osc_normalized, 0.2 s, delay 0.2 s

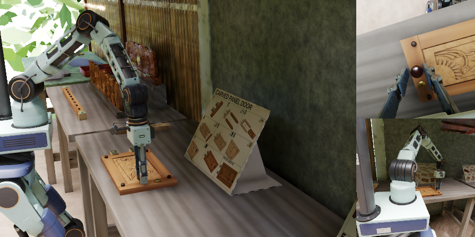R 403 -372 53, 0 1 -100, -11 99 1, 40. Base. Camera 235 -1980 686, 18 95 -26, 98 -20 -5

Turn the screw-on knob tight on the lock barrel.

[-0.004, -0.001, -0.006, 0.005, 0.005, 0.017, 0.42, 0.000, 0.000, 0.000]
